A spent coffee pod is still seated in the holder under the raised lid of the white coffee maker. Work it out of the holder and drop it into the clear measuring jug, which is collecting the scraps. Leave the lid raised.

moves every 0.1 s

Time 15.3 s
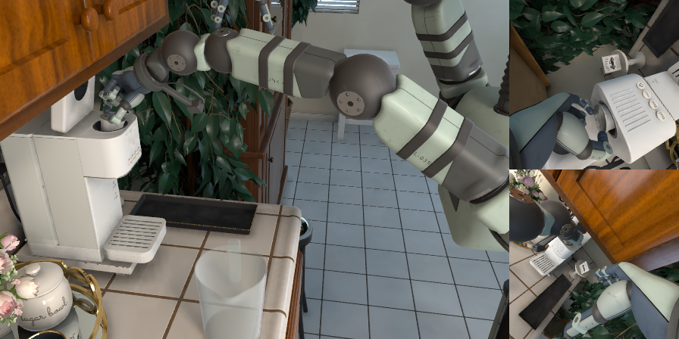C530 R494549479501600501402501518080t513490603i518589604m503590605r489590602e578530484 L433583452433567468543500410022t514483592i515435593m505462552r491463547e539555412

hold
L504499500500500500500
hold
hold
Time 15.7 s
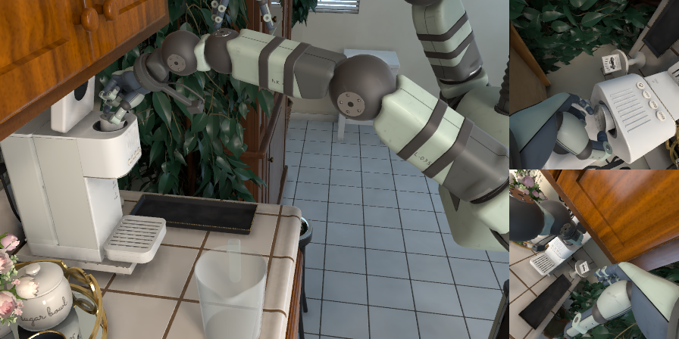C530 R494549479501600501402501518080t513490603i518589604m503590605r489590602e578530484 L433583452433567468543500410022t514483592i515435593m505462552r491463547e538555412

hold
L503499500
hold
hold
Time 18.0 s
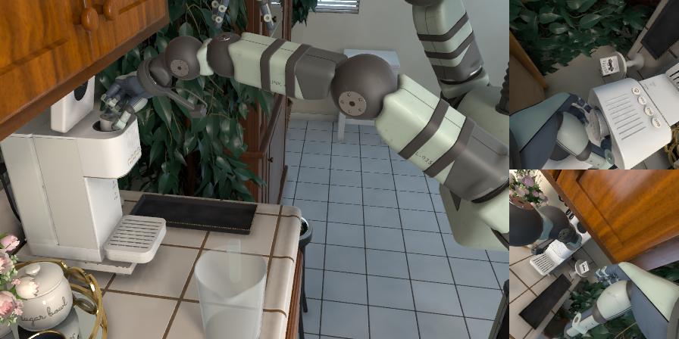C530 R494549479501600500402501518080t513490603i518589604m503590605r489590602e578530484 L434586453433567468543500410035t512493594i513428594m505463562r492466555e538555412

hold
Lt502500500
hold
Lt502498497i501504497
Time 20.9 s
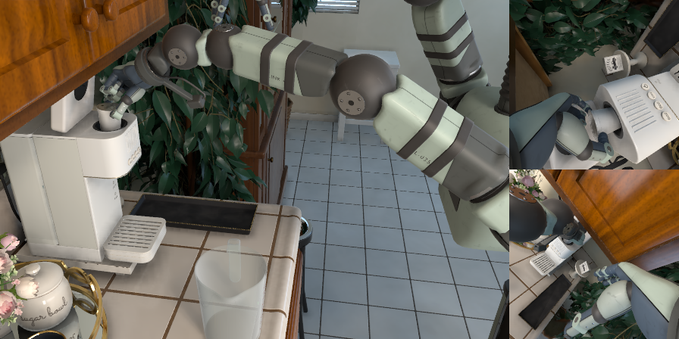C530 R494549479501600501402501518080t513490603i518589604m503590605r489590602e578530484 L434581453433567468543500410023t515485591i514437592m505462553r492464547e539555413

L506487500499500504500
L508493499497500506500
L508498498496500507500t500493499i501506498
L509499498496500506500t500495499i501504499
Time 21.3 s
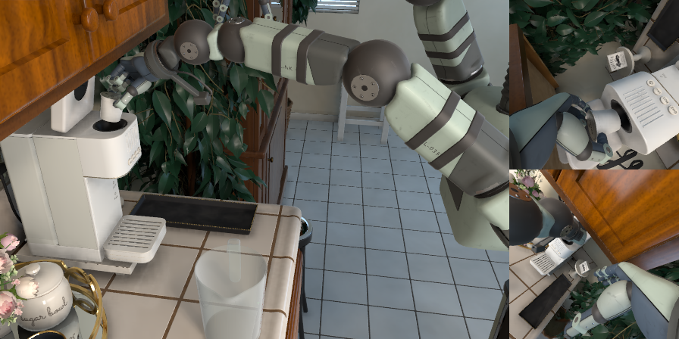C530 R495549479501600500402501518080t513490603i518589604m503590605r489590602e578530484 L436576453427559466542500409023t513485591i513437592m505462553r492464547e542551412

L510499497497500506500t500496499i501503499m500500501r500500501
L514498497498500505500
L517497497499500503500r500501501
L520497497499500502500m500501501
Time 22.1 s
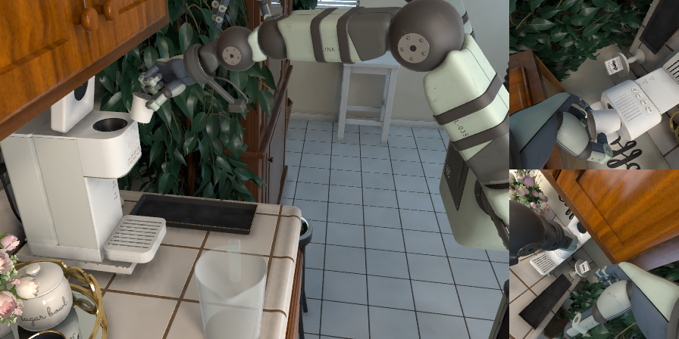C530 R494549479501600500402501518080t513490603i518589604m503590605r489590602e578530484 L452576450423553464542500409023t513485590i514436592m506463554r492465548e554536405

L535506483500500499500
L535510476501500498500
L535514471501500497500t500495499i500506498
L533518467501500497500t500494499m500499499r500499500
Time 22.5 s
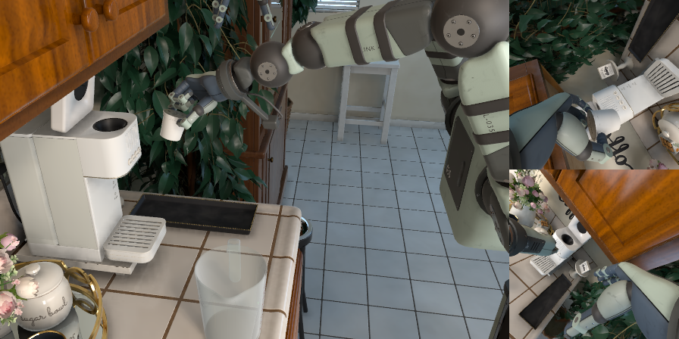C530 R494549479501600500402501518080t513490603i518589604m503590605r489590602e578530485 L466581439424555465542500409023t513485590i514436591m506463554r492465548e563528395

L530521465502500496500i501507498r500499499
L527524465502500495500i501506498
L525526465502500494500t500495500i501505499
L524528465502499495500t500497500i500504499
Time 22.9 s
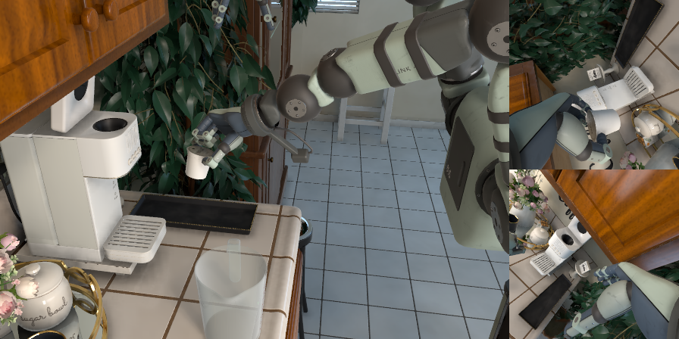C530 R494549479501600500402501518080t513490603i518589604m503590605r489590602e578530484 L477592424428561467542500409023t512485591i514436591m505462553r491464547e569525381

L523529466502499495500m500500501r500501501
L522531468502500495500e498508466
L519531472502500496500
L516532475
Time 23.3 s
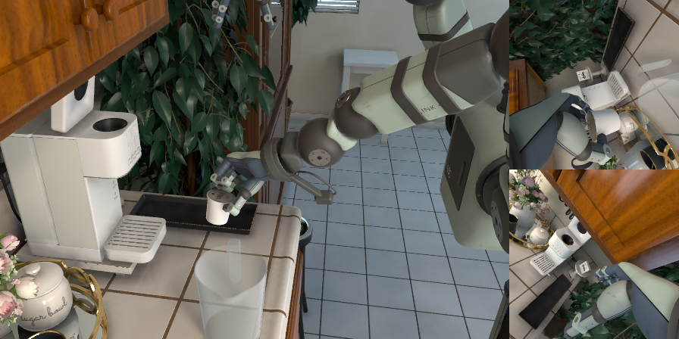C530 R494549479501600500402501518080t513490603i518589604m503590605r489590602e578530485 L485605411432566468542500409024t512485591i513436591m505462554r492465548e569528368

L514530480500500498500
L511524487500500499500
L508517493
L505510497
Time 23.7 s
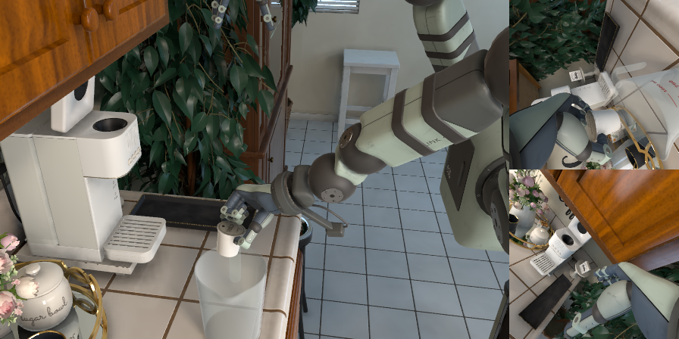C530 R494550478501600501402501518080t513490603i518589604m503590605r489590602e578530485 L489614406433567468542500409024t512485591i513436591m505462554r492465548e566532362

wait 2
L502499501
hold
L501506500
L501518500
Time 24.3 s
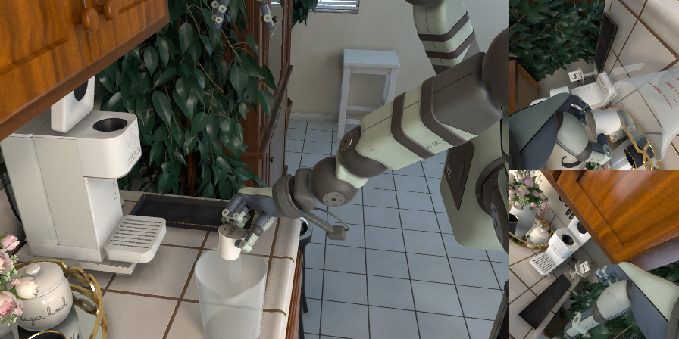C530 R494549479501600501402501518080t513490603i518589604m503590605r489590602e578530484 L489616405433567468542500409024t512485591i513436591m505462554r492465548e565532361

L501524499
L501521499
L502513500t500498500i500502500
L503505501t499500500i500501500
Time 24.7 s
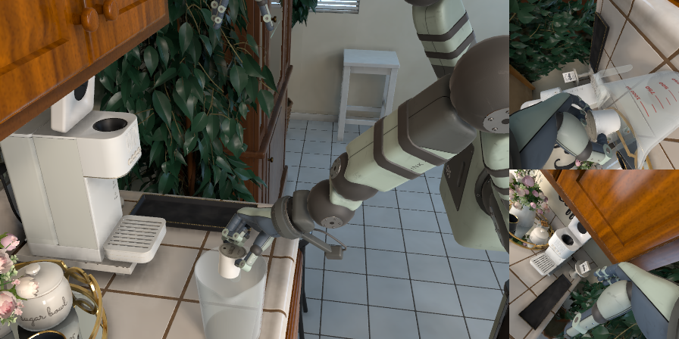C530 R494550479501600501402501518080t513490603i518589604m503590605r489590602e578530484 L489625405433567468542500409024t512485591i513436591m505462554r492465548e558536361

Lt500501500i500499500
L502499501
Lt500501500i500499500
Lt499502500i500499500
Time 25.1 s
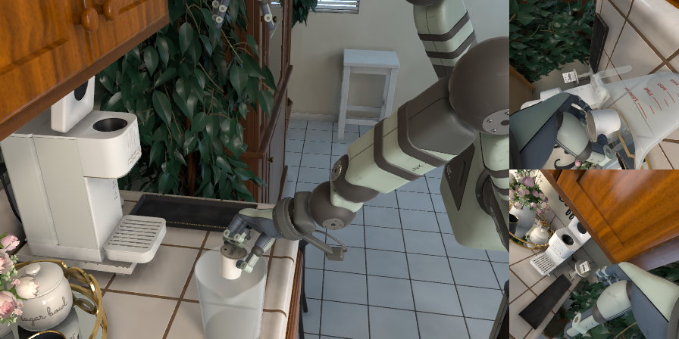C530 R494549479501600501402501518080t513490603i518589604m503590605r489590602e578530485 L489625405433567468542500409026t512487591i513435591m505462554r492465548e558537361

Lt498505500i499495500
Lt500508503i499493503m500501504r500501503
Lt501506503m500500505r500501505
Lt501503502m500500505
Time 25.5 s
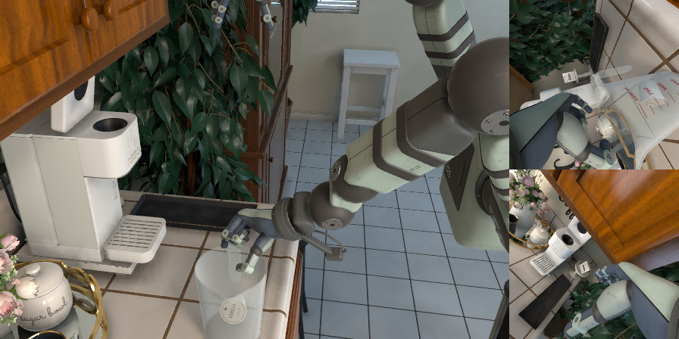C530 R494550479501600501402501518080t513490603i518589604m503590605r489590602e578530485 L489625405433567468542500409036t512494593i512428594m505463557r492466551e558537361

Lt501500501m500501504r500501504
Lm500501503
Lr500500502
hold
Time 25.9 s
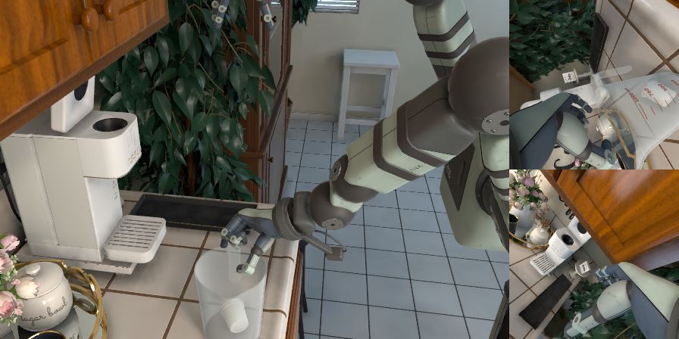C530 R494549479501600501402501518080t513490603i518589604m503590605r489590602e578530485 L489625405433567468542500409036t513494594i512427594m505464562r492466555e558537361

hold
hold
hold
L501499503
hold
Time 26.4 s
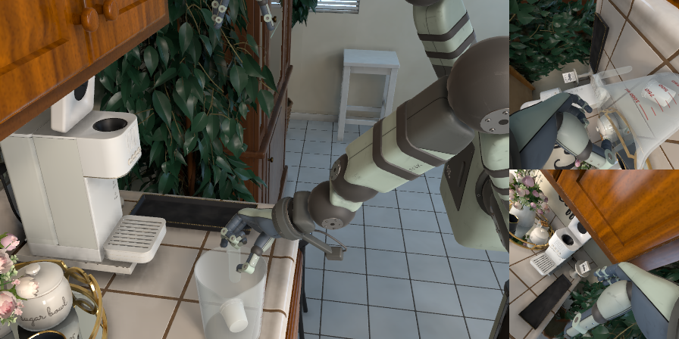C530 R494549478501600501402501518080t513490603i518589604m503590605r489590602e578530485 L489625405433567468542500409036t513494594i512427594m505464562r492466555e558537361

hold
hold
hold
L502489501
L503479501
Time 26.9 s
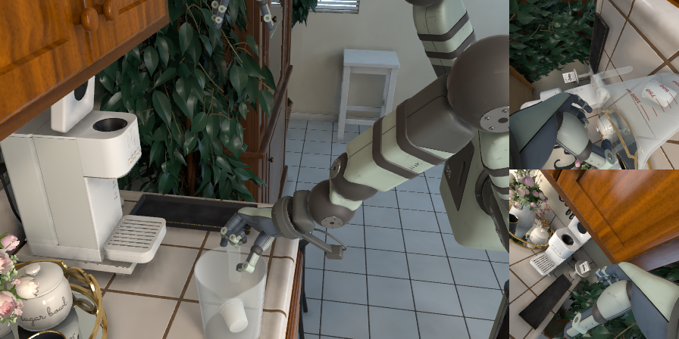C530 R494549479501600501402501518080t513490603i518589604m503590605r489590602e578530485 L489625406433567468542500409036t513494594i512427594m505464562r492466555e559536362

L506468503
L511462506
L517461509e529491491
L521465511e516507471
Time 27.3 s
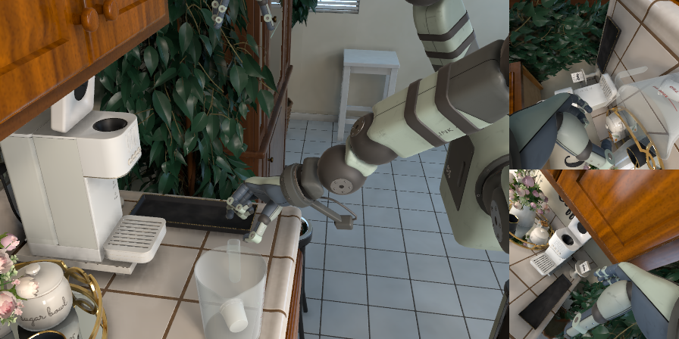C530 R494549479501600500402501518080t513490603i518589604m503590605r489590602e578530484 L493610408433567468542500409036t513494594i512427594m505464562r492466555e571530361

L519473509e505514469
L514481506e501510481
L508490504e500505492
Le499501498
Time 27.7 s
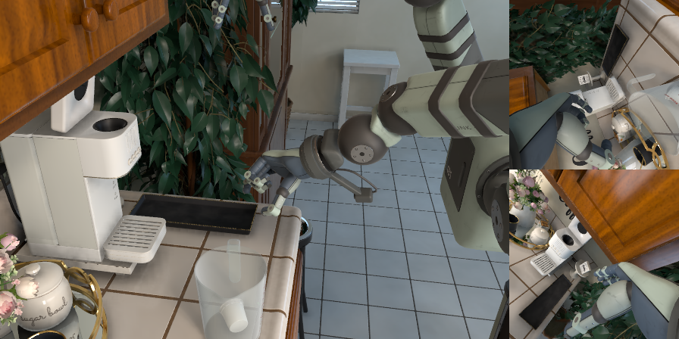C530 R494549478501600501402501517080t513490603i518589604m503590605r489590602e577531484 L499602410433567469542500409036t513494594i512427594m505463562r492466555e573534351

hold
hold
hold
hold
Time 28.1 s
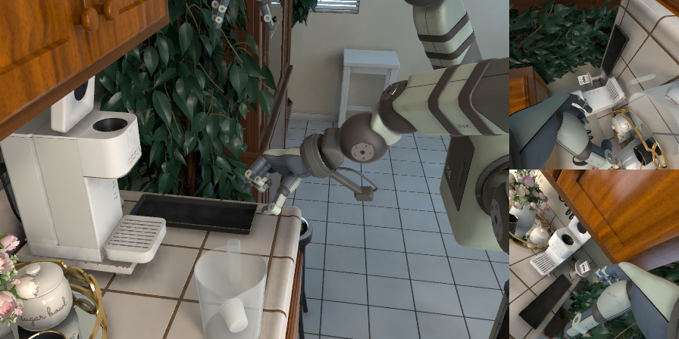C530 R494549479501600500402501518080t513490603i518589604m503590605r489590602e578531484 L499602410433567468542500409036t513494594i512427594m505463562r492466555e573534352

hold
hold
hold
hold
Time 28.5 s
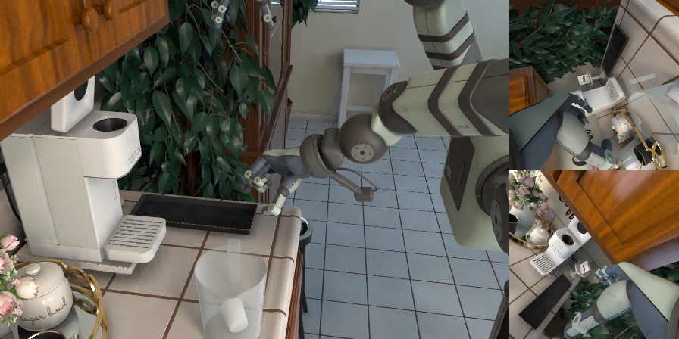C530 R494549478501600501402501517080t513490603i518589604m503590605r489590602e578531484 L499602410433567468542500409036t513494594i512427594m505463562r492466555e573534352

hold
hold
hold
hold
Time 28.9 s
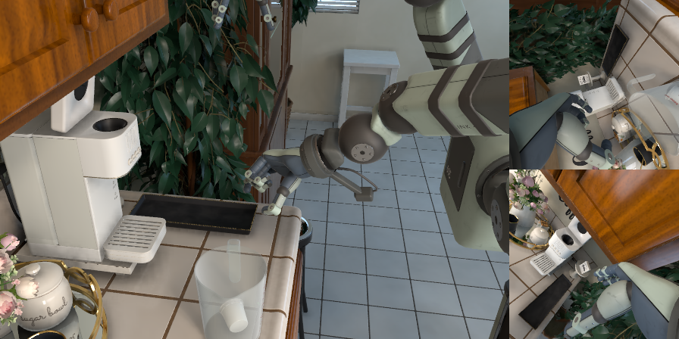C530 R494549479501600501402501518080t513490603i518589604m503590605r489590602e578531484 L499602410433567468542500409036t513494594i512427594m505463562r492466555e573534352

done
